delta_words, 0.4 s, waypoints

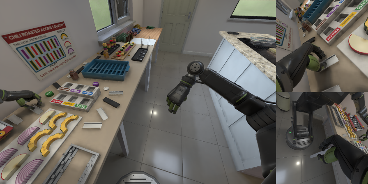R 200 438 318, 1 100 -1, -74 0 -68, 18, tips 15 30 124, 23 63 125, 6 63 125, -10 40 66, -22 39 59. L -625 484 380, 0 100 -1, -42 -1 -91, 18, tips 15 -30 124, 24 -63 126, 6 -63 125, -10 -40 66, -21 -39 59. Base. Head 0 44. Camera 514, 0 70 72, 100 0 0

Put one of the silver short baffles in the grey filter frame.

R right 0 tipaway 0 open 1t500501500i500500500r500500500l500500500 L right 1 down 16 open 1t499500500m500500500r500500500l500499500 B500500500
